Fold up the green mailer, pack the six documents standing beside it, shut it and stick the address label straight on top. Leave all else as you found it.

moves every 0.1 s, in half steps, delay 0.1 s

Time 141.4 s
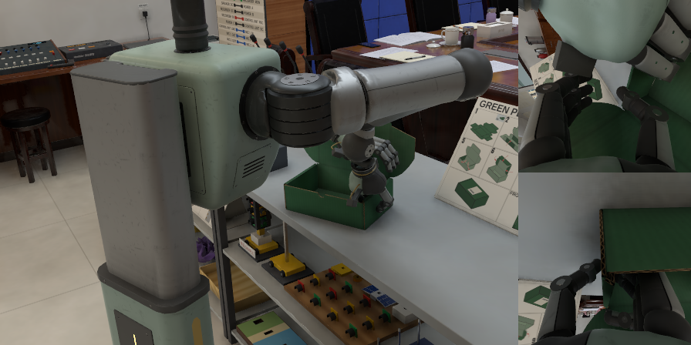C522 R565673601525589538416500555005t500489643i523513646m500512645r477510644e593570527 L572653609567561458454579540035t500528645i523474646m500474647r477474646e453586649

L501510498
Rt500521489r500483490 L496510500
R497498501 L496512500
L496512498t500503500e511500497
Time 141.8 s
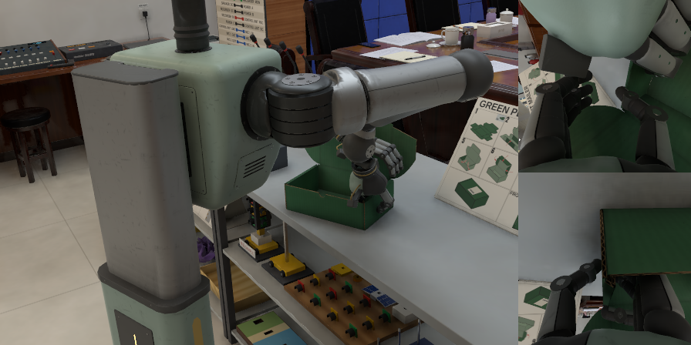C522 R565674600524589538416500555005t500489643i523513646m500511645r477509644e593570527 L573655609565564458452577542032t500524644i523474646m500474647r477474646e455587648

R498496499 L498514499t500505501
R498498499 L499516497t500507501
L496518498t500509502
L496520498t500511503
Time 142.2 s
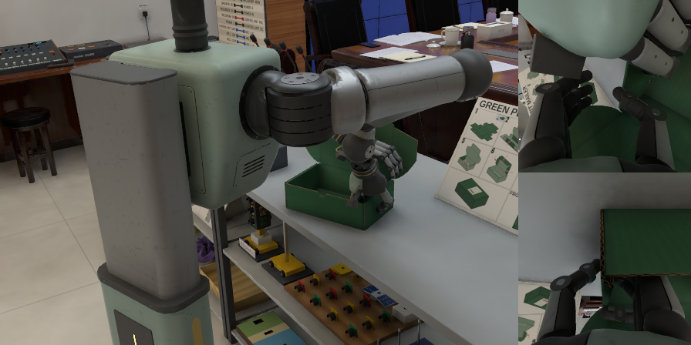C522 R566674600524589538416500555005t500489643i523513646m500511645r477509643e593570527 L573656610565564458452577543028t500521642i523474646m500474647r477474646e455586648

L496522498t500514504
L496526498t500517505
R497500501 L496528498t500520505
L496530498t500523506
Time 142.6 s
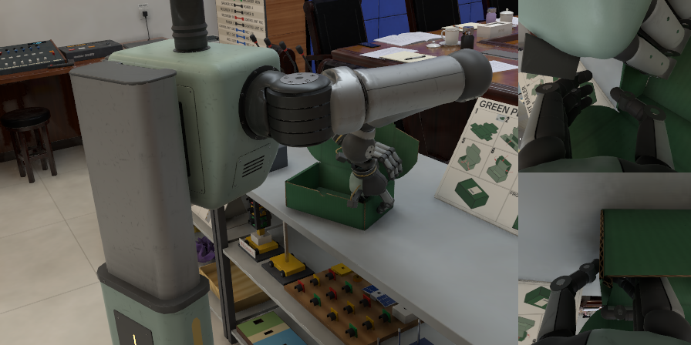C522 R566674600525589538416500555004t500489643i523512645m500510645r477508643e593571527 L573657610565564458452577543024t500516641i523474646m500474647r477474646e455587648

L496532498t500526506
L496536498t500529506
L496538498t500533507
Rm500491496 Lt500536507
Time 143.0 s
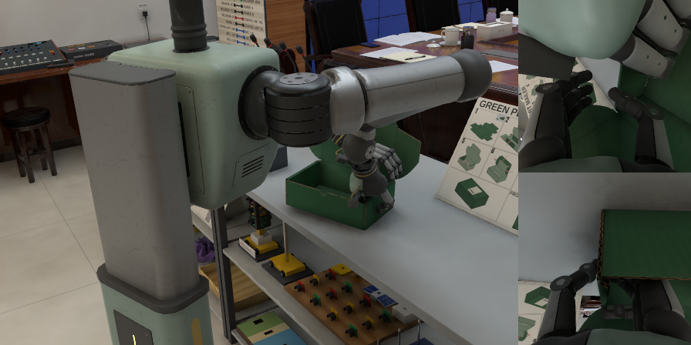C522 R566674600525589538417500555004t500489643i523512645m500510645r477507643e593571527 L573658610565563458453577543022t500514640i523474646m500474647r477474646e455588647

L494536499t500540507
Lt500543507
Lt500545506
Lt500547506
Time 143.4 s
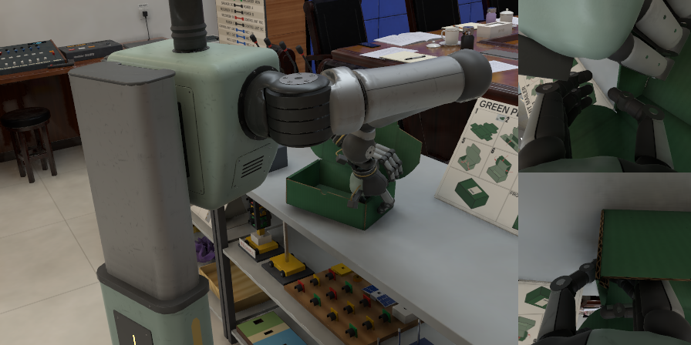C522 R566674600525589538417500555004t500489643i523512645m500510645r477507643e593571527 L573658610565563458453577543022t500514640i523474646m500474647r477474646e455588647

L492540502t500548505
L489544503t500549504
L488548505t500549504
L488552505
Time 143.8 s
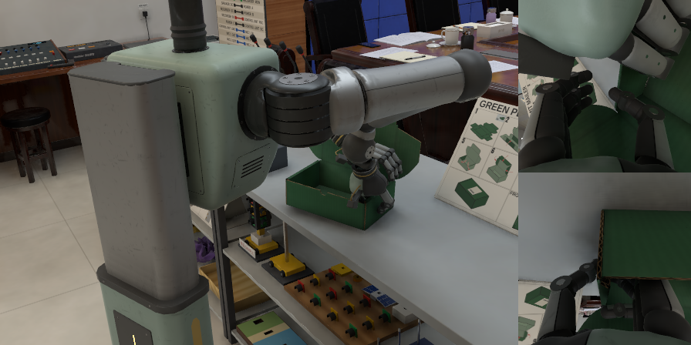C522 R566674600525589538417500555004t500489643i523512645m500510645r477507643e593571527 L573657610566563458453577543023t500515640i523474646m500474647r477474646e455588648

R497500501 L488556505
L488558505
R497500501
hold
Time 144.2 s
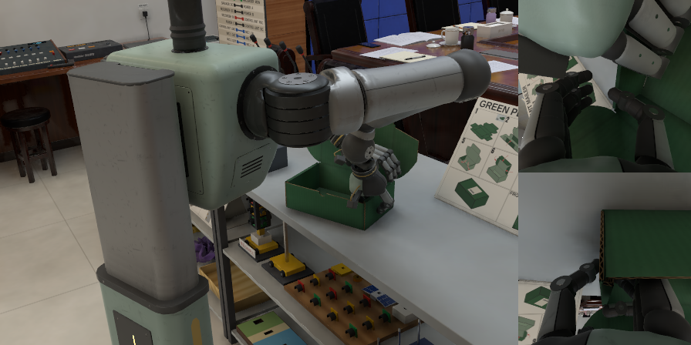C522 R566674600525589538416500555004t500489643i523512646m500511645r477508643e593571528 L572659610566562458454578542021t500514639i523474646m500474647r477474646e454589648

hold
hold
hold
L490546502
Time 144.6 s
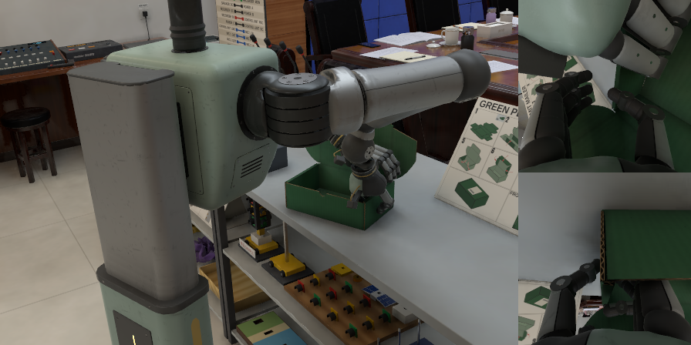C522 R566674600525589538416500555004t500489643i523512646m500511645r477508643e593571528 L572659611566562458454578542021t500514639i523474646m500474647r477474646e454589648

L489522503
L486492504
Rt500520490i500487494m500489495r500483490 L487468502501500503500
L490432502500500500500t500496500e487460511
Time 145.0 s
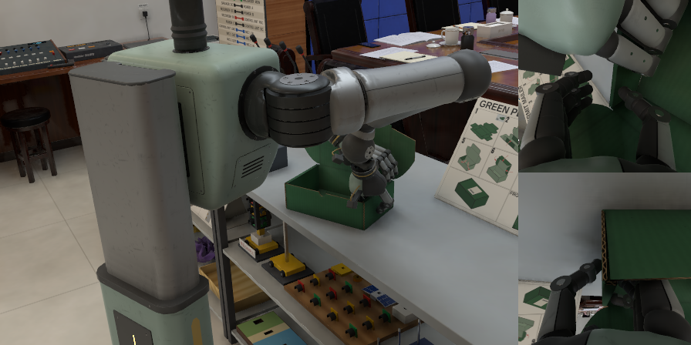C522 R566674601525589538416500555004t500489642i523513646m500511645r477509643e593571528 L571658612564564458451576542059t500551647i523473646m500474647r477474646e452586649

L469438506503498506500t500476500
L448458513505494512500t500473499
L431476522507490517500t500482498
L419490524508488523500t500490498
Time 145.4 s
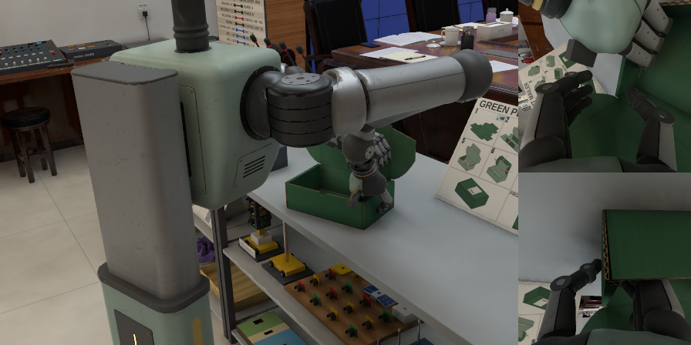C522 R565674600525589538416500555004t500489642i523513646m500511645r477508643e593571528 L563647614561569462445572543043t500535646i523473646m500474647r477474646e445577652

Re502502501 L413494526509486525500t500495499e458460511
L411494527509486525500e459456510
L413492526510488524500
R499498497500502500500 L414494524510492524500
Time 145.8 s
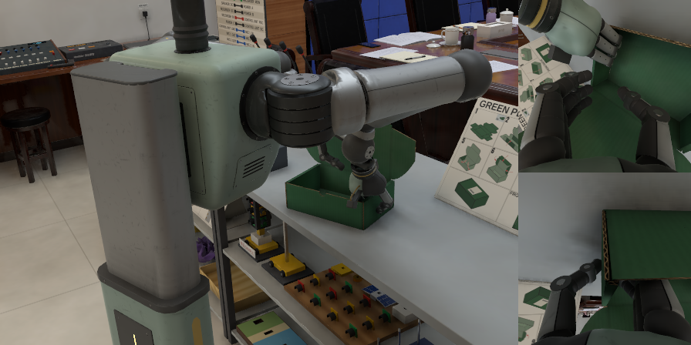C522 R565674600525589538416500555004t500489642i523513646m500511645r477508643e593570528 L544645620551581473429558540036t500529645i523473646m500474647r477474646e434569654

R497496496500504500500 L416498521509498521500
R496494495501504498500 L421498516509504516500
R494494490501508498500 L422496515509510514500
R493496487500514500500 L423496513509512514500
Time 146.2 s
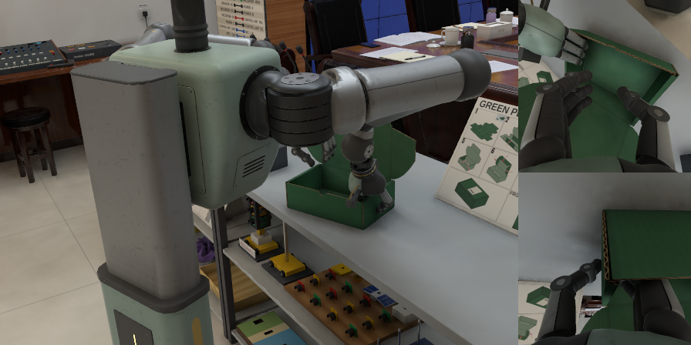C522 R565673600526589537418500557004t500489642i523513646m500511645r477508643e592570529 L526645625540589479422545544036t500528645i523473646m500474647r477474646e425564654

R492498485502520501500 L421498512509510514500e466476495
R492500482502522501500 L421498512509510514500e463480496
R489498483500520500500 L423496513509510514500e466488495
R488498484500520500500t500519491i500486494r500483491 L423498513509512514500e464486494
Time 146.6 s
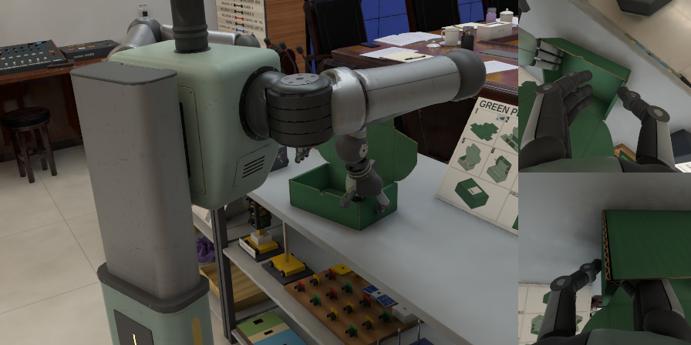C522 R564673596531589533427500568004t500489642i523513646m500511645r477508643e590571533 L508644628530594482422535552036t500528645i523473646m500474647r477474646e415560654

R490500485500520500500 L420500514510512515500e467490494
R491498486500516500500 L423496513510510515500e467494494
R494498490500512500500 L423496513509510514500e464492492
R495500493500508500500 L428498511507510513500
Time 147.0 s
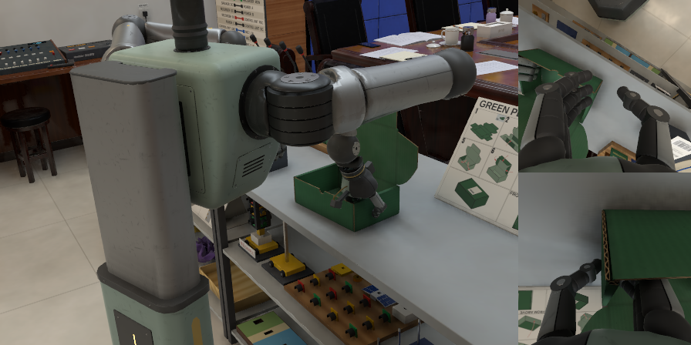C522 R562673594535589528437500578004t500489643i523513646m500511645r477508643e588572537 L489644631518598487424522562036t500528645i523473646m500474647r477474646e406558652

L456498506504506509500
L484498500
hold
L502498496502500501500
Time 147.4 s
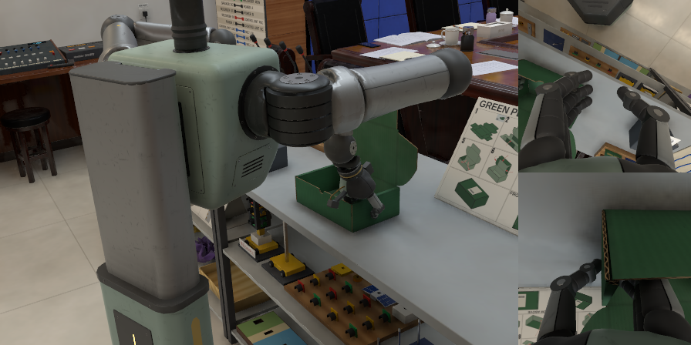C522 R561673593536589528438500579004t500489643i523513646m500511645r477508643e588572538 L483644632514598488425518564036t500528645i523473646m500474647r477474646e403558651

hold
hold
hold
hold
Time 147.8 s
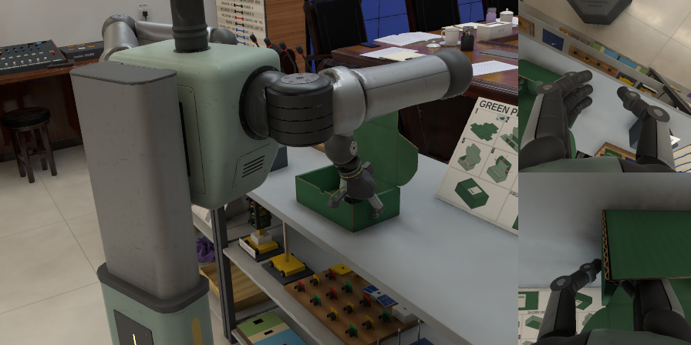C522 R561673593536589528438500579004t500489643i523513646m500511645r477508643e588572538 L483644632513598489425517564036t500528645i523473646m500474647r477474646e403558651

R500500496
L502500496
hold
L500498496
hold
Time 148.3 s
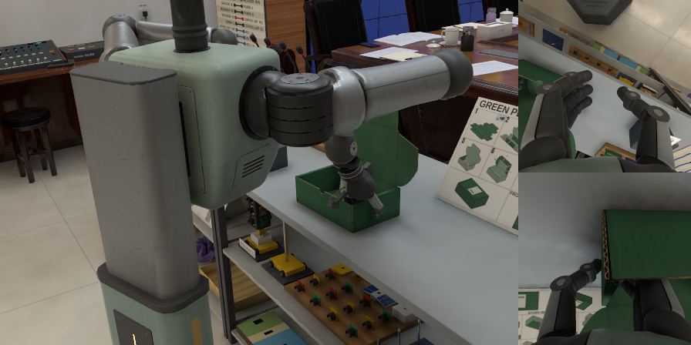C522 R561673593536589528438500579004t500489643i523513646m500511645r477508643e588572537 L483644632513598489425517564036t500528645i523473646m500474647r477474646e404558651

hold
Rt500510496i500492497m500494497r500491496 Lt500497500i500503500m500503500r500503500
R499498497t500499500i500499500m500499500r500499500 Lt500498500i500501500m500501500r500501500
Ri500501500m500501500r500501500 Lt500493498i500503499m500504499r500503499
Lt500498500i500502500m500502500r500502500
Rt500500499i500501500m500501500r500501500 Lt500497500m500502500
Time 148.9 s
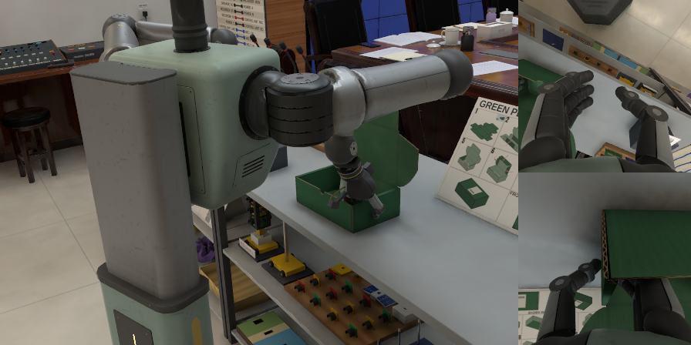C522 R561673593536589528438500579008t500487643i523514647m500512646r477510644e588572537 L483644632513598489425517564029t500524644i523476646m500477646r477476646e404558651

Rt500499500m500501500 Lt500493498i500504499m500504499r500504499
Rt500495500i500505500m500505500r500505500 Lt500500501i500501500m500500501r500501500
Rt500490501i500508499m500508500r500510501 Lt500497500i500502500m500502500r500502500
Rt500490501m500508500r500510502 Lt500503501i500499501m500498500r500499501
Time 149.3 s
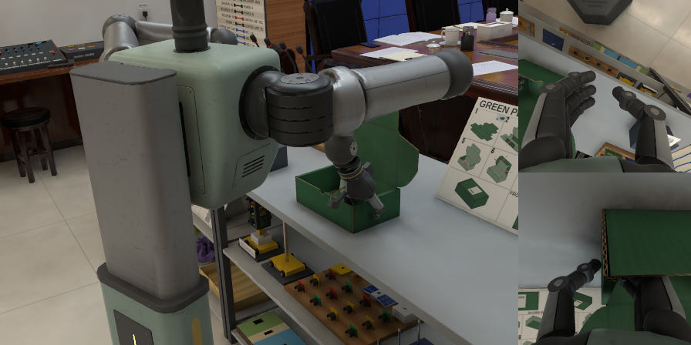C522 R561673593536589528438500579016t500483643i523518646m500516646r477515644e588572537 L483644632513598489425517564025t500522644i523478646m500479647r477478646e404558651

Rt500494501i500504500 Lm500499500
Rt500497501m500503501r500503502
Rr500502501
R499498497
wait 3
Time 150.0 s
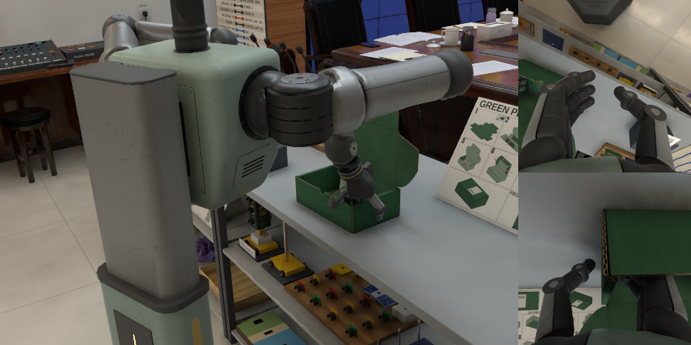C522 R561673593536589528438500579028t500476645i523523646m500522647r477522646e588572537 L483644632513598489425517564028t500524645i523478647m500478647r477478647e404558651

hold
R498496499
R496480498e500486504
R496454495e494450506
R495434493e485414510
R493428492e483408507
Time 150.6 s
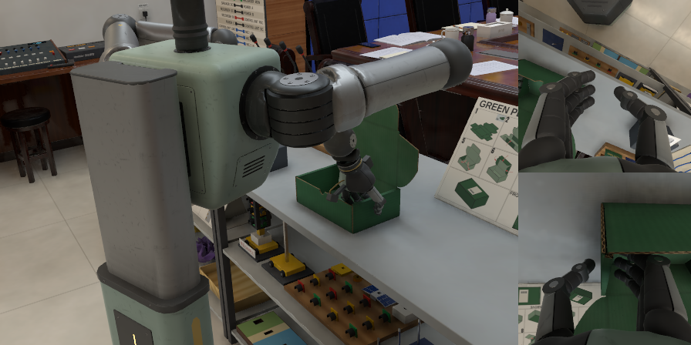C522 R561665593536589528438500579028t500476645i523523646m500522647r477522646e586561539 L483644632513598489425517564028t500524645i523478647m500478647r477478647e404558651

R494430486498498504500e495428484
R499438477496496507500
R510450456493492517500
R518460433488488527500
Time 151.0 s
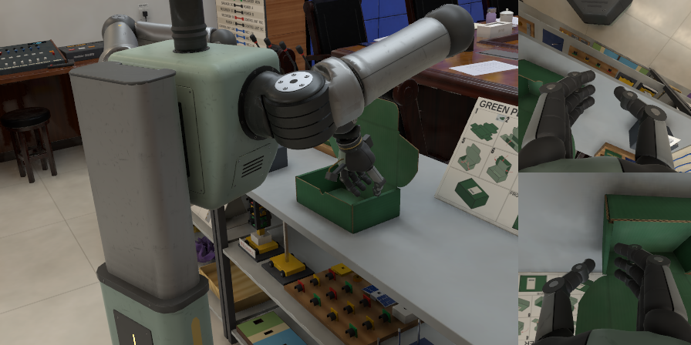C522 R560652588529592527436498577028t500476645i523523646m500522647r477522646e589549529 L483644632513598489425518564028t500524645i523478647m500478647r477478647e404558651

R524468417485484533500
R524472413486482535500
R522474412484480539500
R524474413484480539500e511512370
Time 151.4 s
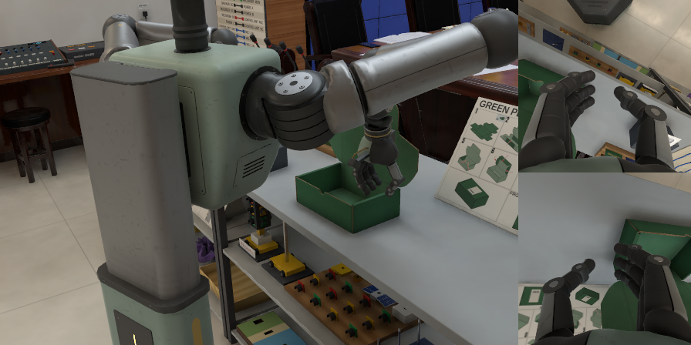C522 R565646569502598518428489568028t500476645i523523646m500522647r477522646e598551497 L483644632513598489425517564028t500524645i523478647m500478647r477478647e403558651

R519480431487484532500
R509492466
hold
hold
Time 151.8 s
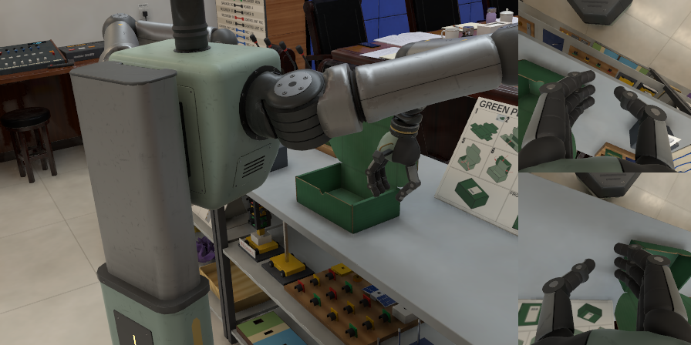C522 R567643560487598512425482564028t500476645i523523646m500522647r477522646e599552484 L483644632513599489425517564028t500524645i523478647m500478647r477478647e404558651

R497498501
hold
hold
R499488497e500490504 L498488499e502490501
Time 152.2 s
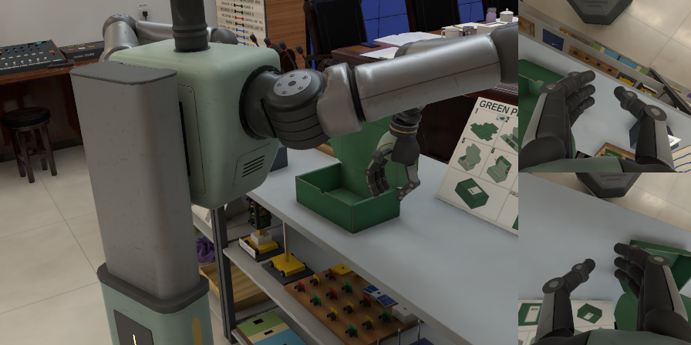C522 R567643560487598512425482564028t500476645i523523646m500522647r477522646e599552484 L483644632513599489425517564028t500524645i523478647m500478647r477478647e404558651

R499472497e500472504 L498472499e502474501
R498458499e500458504 L498456499e502458501
R498452499e501454503 L499452497e503454499
R499452497e499456502 L499452497e503456499
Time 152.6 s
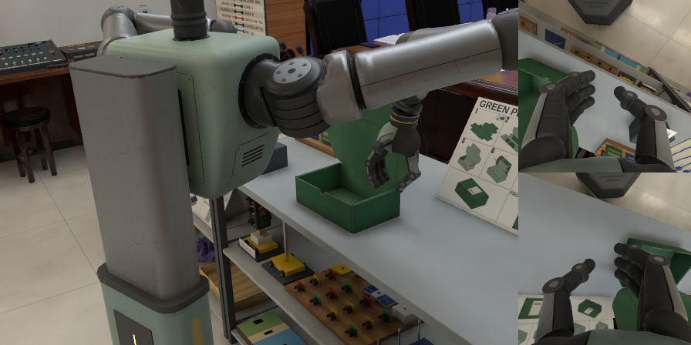C522 R567634560487598512425482564028t500476645i523523646m500522647r477522646e598544484 L483634632514598489425517564028t500524645i523478647m500478647r477478647e403550651

R499464497e500464504 L499464497e504464502
R498480499e502478505 L498480499e504478502
R498494499
hold
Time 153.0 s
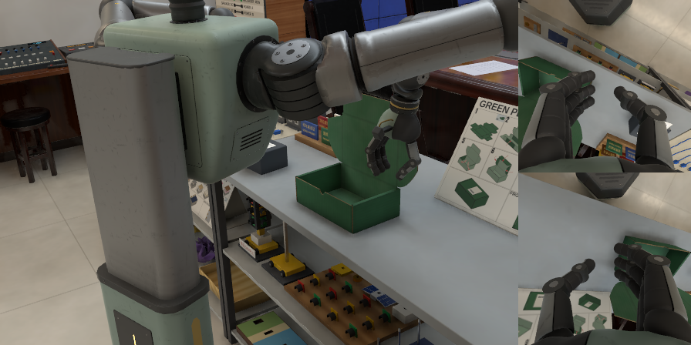C522 R567630560487598512425482564028t500476645i523523646m500522647r477522646e599539484 L483631632513599489425517564028t500524645i523478647m500478647r477478647e404545651

hold
hold
hold
B500503497
B499509490
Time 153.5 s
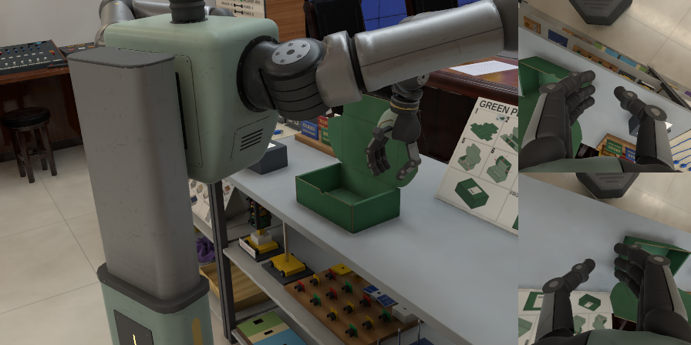C522 R567630560487598512425482564028t500476645i523523646m500522647r477522646e598539484 L483631632513599489425517564028t500524645i523478647m500478647r477478647e404545651

B498518481
B498527472
B498535463
B498542455
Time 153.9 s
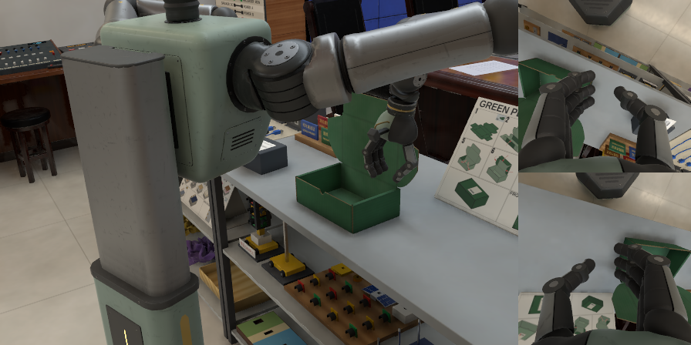C522 R563630558487598513430482569028t500476645i523523646m500522647r477522646e587539480 L484631635512599488430517569028t500524645i523478647m500478647r477478647e406545662

B497549448
B497554443
B498560436
B498564432
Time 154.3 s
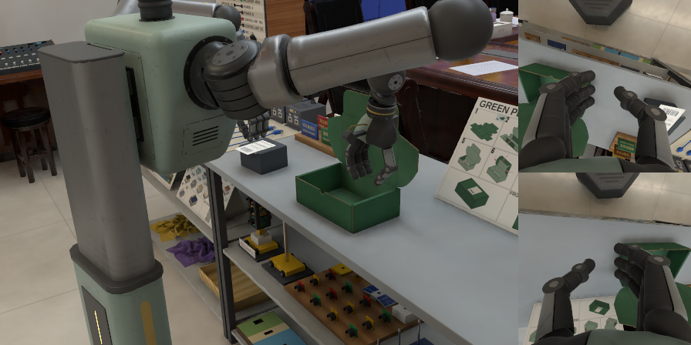C522 R551630554490598515442482579028t500476645i523523646m500522647r477522646e560539473 L486631643510599486442517579028t500524645i523478647m500478647r477478647e414545684

B498566430
B498569427
B498571424
B498569426
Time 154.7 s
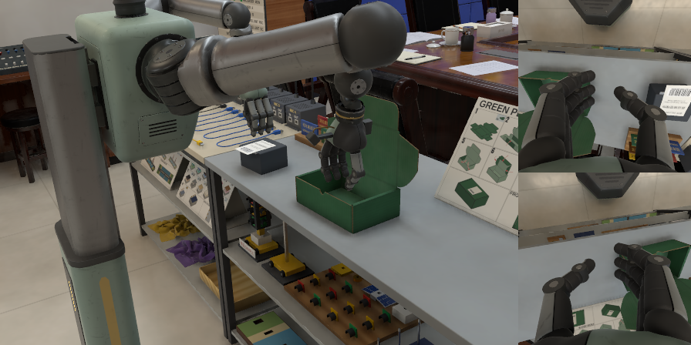C522 R535630553493598516461482590028t500476645i523523646m500522647r477522646e526539471 L491631654507599484461517590028t500524645i523478647m500478647r477478647e430545709

B498568428
B498566430
B498564432
B498560435
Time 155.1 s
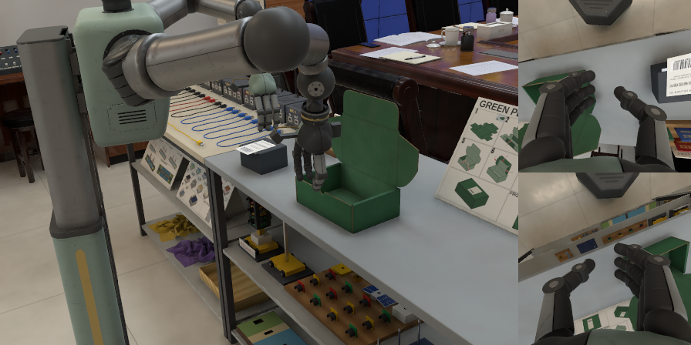C522 R519630555497598517481482597028t500476645i523523646m500522647r477522646e493539477 L498631663504598483481517597028t500524645i523478647m500478647r477478647e450545729

B498555442
B498549449
B497540457
B498532464
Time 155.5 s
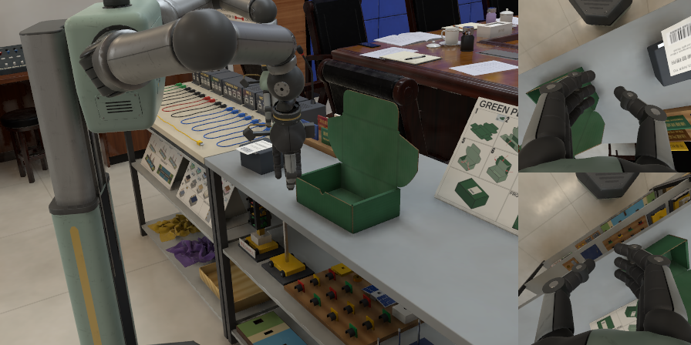C522 R507630559500598517498483598028t500476645i523523646m500522647r477522646e470539485 L505631670501598482498518598028t500524645i523478647m500478647r477478647e467545742

B498526472
B499518481
B499509491
hold
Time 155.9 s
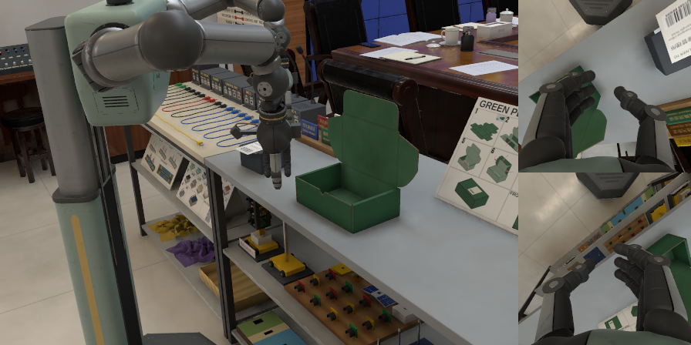C522 R502630561501598517505483598028t500476645i523523646m500522647r477522646e461539489 L508631671499598483505517598028t500524645i523478647m500478647r477478647e475545746

hold
hold
hold
hold
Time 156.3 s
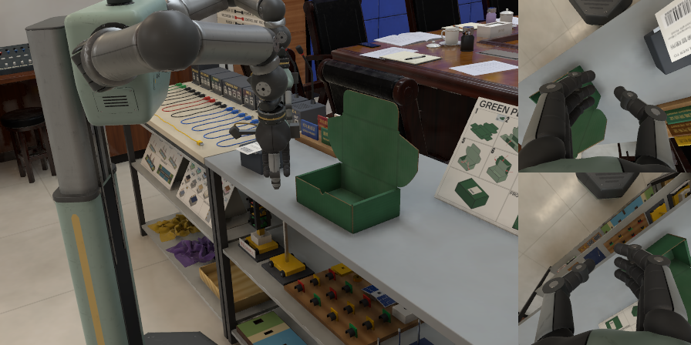C522 R502630560501598518505482598028t500476645i523523646m500522647r477522646e461539489 L508631671499599483505517598028t500524645i523478647m500478647r477478647e474545746

L502500508501504498500
L520508538507518495500
L541516572516534491500e495484502
L552520589519542490500e495484502
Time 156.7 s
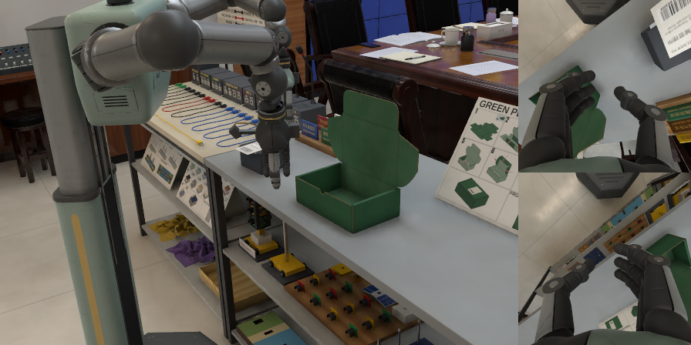C522 R502630561501598518505482598028t500476645i523523646m500522647r477522646e461539490 L511632677500599487515513598028t500524645i523478647m500478647r477478647e473544746

L554518590518544487500e495496502
L553520592518546487500e492502507
L551520591520546488500e491502509
L550520593521544486500e493506505
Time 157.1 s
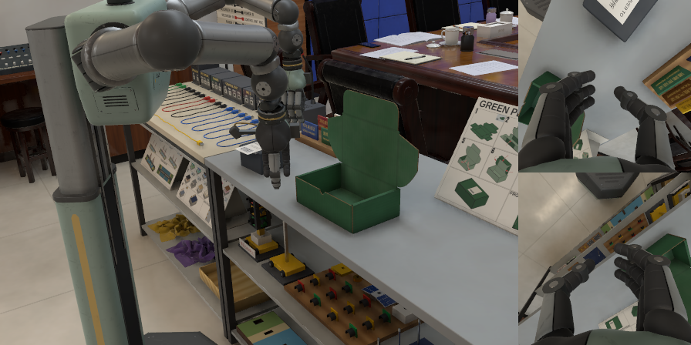C522 R502630561501598518505482598028t500476645i523523646m500522647r477522646e461539490 L523637697506600499547498588028t500524645i523478647m500478647r477478647e471543748

L553520592521544486500e491512509
L552518589520544488500e490518510
L550522588520544488500e486520513
L550530579516538488500e491518509
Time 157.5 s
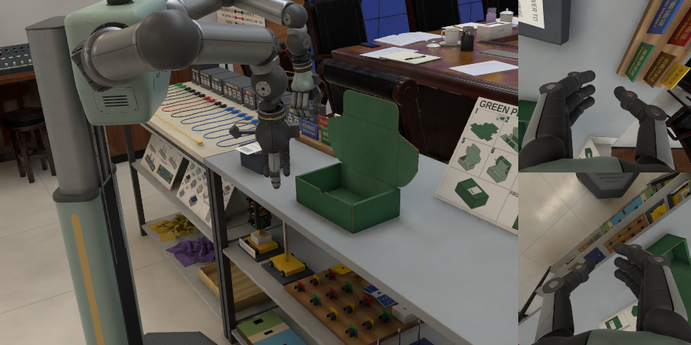C522 R502630561501598518505482598028t500476645i523523646m500522647r477522646e461539489 L535642717516598510572482567028t500524645i523478647m500478647r477478647e468547751

L553542571512530491500e501524503
L555560554508516493500
L553568537505506496500
L533546520
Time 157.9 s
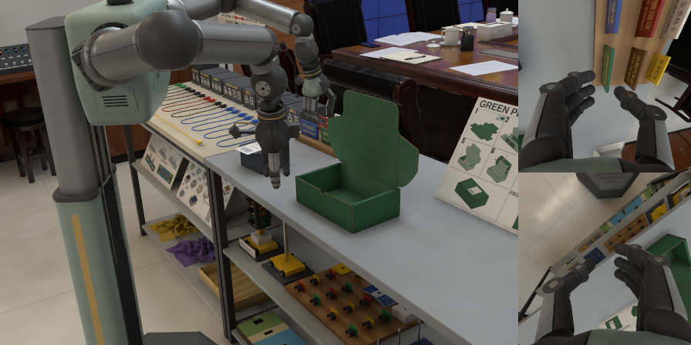C522 R502630561501598518505482598028t500476645i523523646m500522647r477522646e461539490 L546653732523596514582473551028t500524645i523478647m500478647r477478647e471552749

L512516504
hold
hold
hold
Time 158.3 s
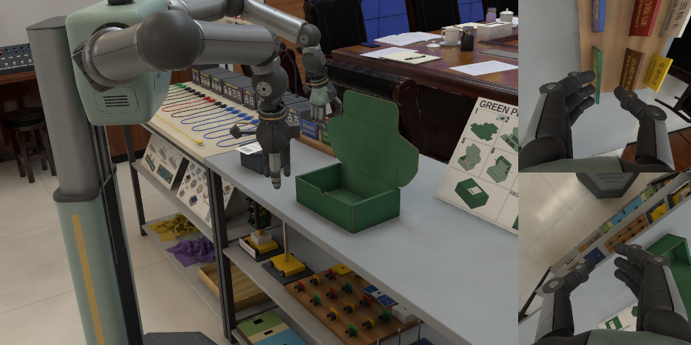C522 R502630561501598518505482598028t500476645i523523646m500522647r477522646e461539489 L549657734523596514582472550028t500524645i523477647m500478647r477478647e472553749

hold
L499498497
L499498497
hold
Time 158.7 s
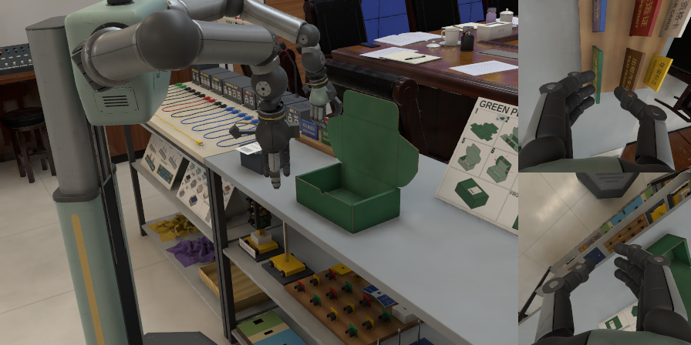C522 R502630561501598518505482598028t500476645i523523646m500522647r477522646e461539490 L550657733524596514582472550028t500524645i523478647m500478647r477478647e472553749

hold
L492518502t500499500i500502500m500502500r500502500
L490538506500502500500t500496500i500505500m500505500r500505500
L493538505
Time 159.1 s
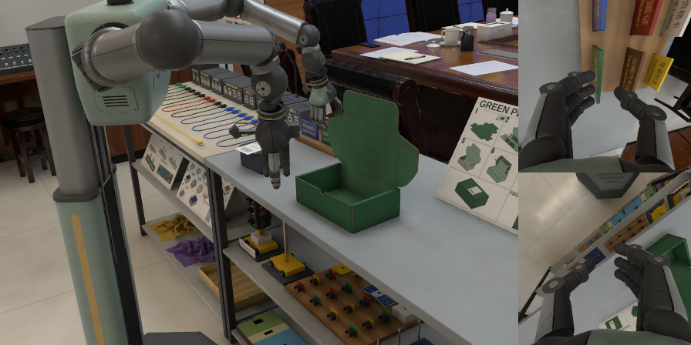C522 R502630561501598518505482598028t500476645i523523646m500522647r477522646e461539490 L549660734523596514582473550026t500523645i523478647m500479647r477478647e472555749

L496526503t500496500i500505500m500505500r500505500
L498516499t500496500i500505500m500505500r500505500
L496512498t500496500i500505500m500505500r500505500
L498508499t500496500i500505500m500505500r500505500
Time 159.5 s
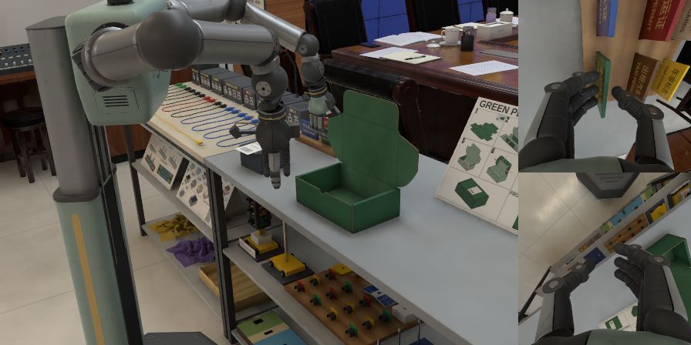C522 R502630561501598518505482598028t500476645i523523646m500522647r477522646e461539490 L548666734523596514583473549016t500519644i523484647m500485647r477485647e473557748

L498504499t500496500i500505500m500505500r500505500
Lt500496501i500505500m500505500r500505500
Lt500496501i500505500m500505500r500505500
Lt500501500i500505500m500501500r500505500
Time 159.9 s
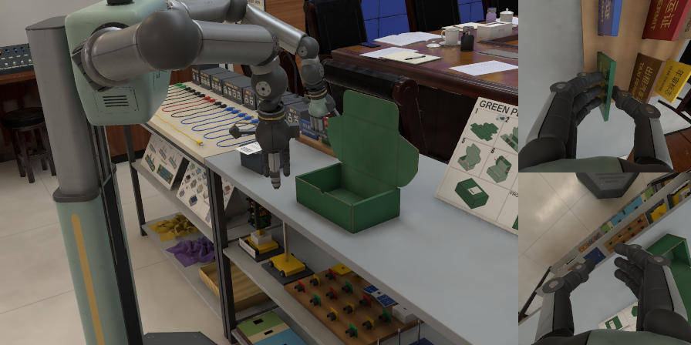C522 R502630561501598518505482598028t500476645i523523646m500522647r477522646e461539489 L549667734524596514582472549007t500515645i523490647m500490647r477490647e474557748

L497496501t500498499i500501499m500501499r500501499
L497494501t500493497i500502498m500503498r500502498
L500490500t500489496i500504498m500505498r500503498
L498486499t500488495i500505498m500506498r500505498
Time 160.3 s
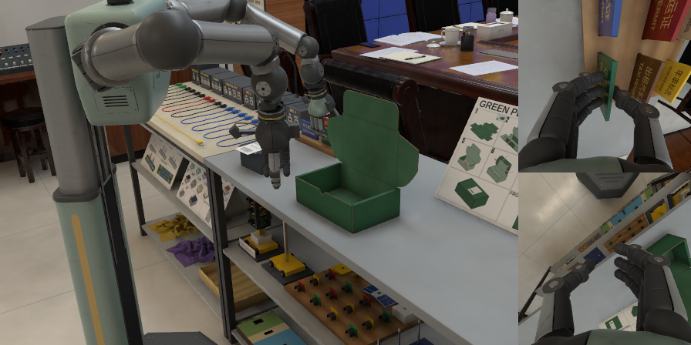C522 R502630561501598518505482598028t500476645i523523646m500522647r477522646e461539489 L548666734524596514582473549005t500514645i523491646m500491646r477491646e473557748

L498480499i500506498
L498468499r500506498
L498458499
L498442499m500506498
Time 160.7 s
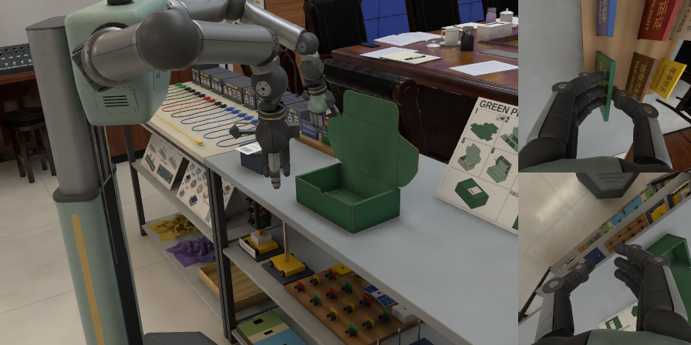C522 R502630561501598518505482598028t500476645i523523646m500522647r477522646e461539490 L548661734524596514582472549002t500512644i523491647m500491647r477491646e471555749

L498434499
L498454499
L498482499
hold
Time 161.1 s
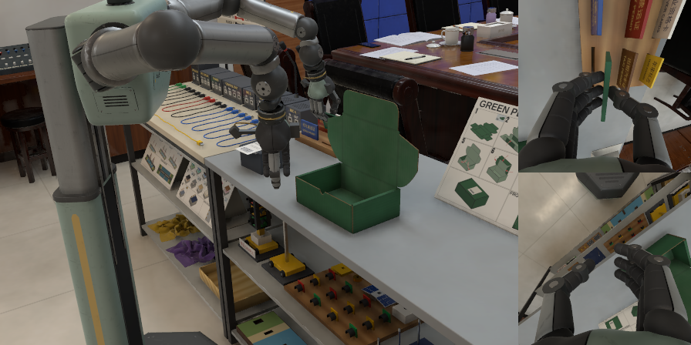C522 R502630561501598518505482598028t500476645i523523646m500522647r477522646e461539490 L548651734524596514582472549002t500512644i523491647m500491647r477491647e469552751

hold
L474470481499498502500
L449446464496494503500t500492497m500507497
L450452448492484502500
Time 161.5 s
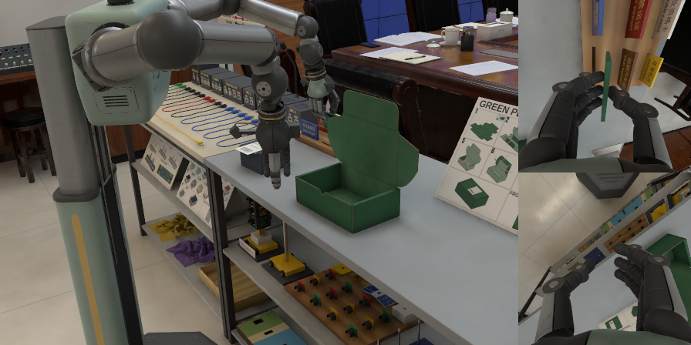C522 R503630561501598518505482598028t500476645i523523646m500522647r477522646e461539490 L544646731523596513582474551002t500512644i523491647m500492647r477492647e466550752

L463476442487474507500
L474490438484470509500
L478494436481468510500
L477496438481468510500e518494487
